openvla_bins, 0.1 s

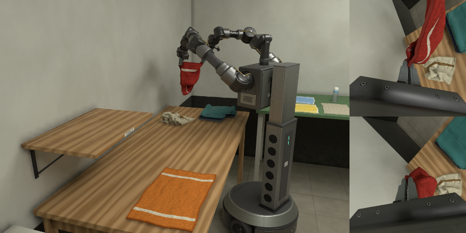R 237 -463 2513, -35 71 61, 48 70 -54, 4. L 46 -422 2395, -17 68 71, 48 69 -54, 4. Base. Camera 765, -2 -95 -31

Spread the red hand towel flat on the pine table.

129 117 125 134 127 129 6 128 117 124 131 123 131 8 128 128 128
